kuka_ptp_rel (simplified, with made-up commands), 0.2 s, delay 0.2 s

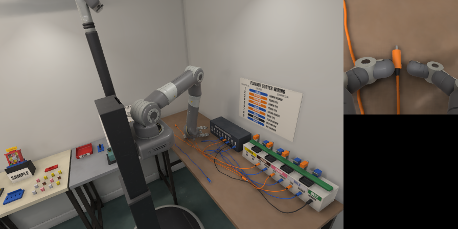R joints -16 73 8 116 -11 -60 79, 509 321 11, 42 61 -67, 88 -44 16, 16, tips 0 -21 158, 30 120 160, 0 19 160, -30 119 162. Torso joints 924. Base. Camera -148 -779 882, 36 82 -45, 88 -46 -14

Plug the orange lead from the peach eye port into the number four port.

GRIP(3.6)
SET_thumb({thumb_x 0.0, thumb_y 1.0, thumb_z 0.1})
SET_middle({middle_x 0.0, middle_y -2.0, middle_z 0.1})
